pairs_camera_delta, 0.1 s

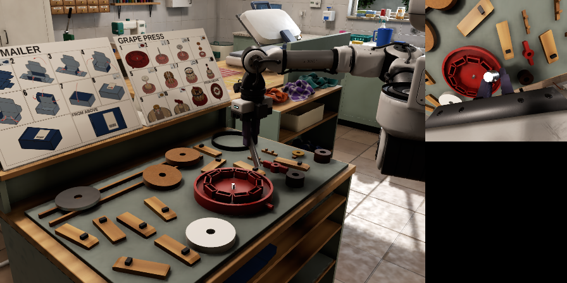R 105 -2 1073, -1 93 36, 80 -21 57, 17. Base. Camera 1412, 2 -93 -37

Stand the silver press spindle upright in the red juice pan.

position x=-18 y=+6 z=-36 rotation rx=+8.8 ry=-19.1 rz=+2.4 grip=-17 | base forward=+0 left=+0 turn_left=+0.0
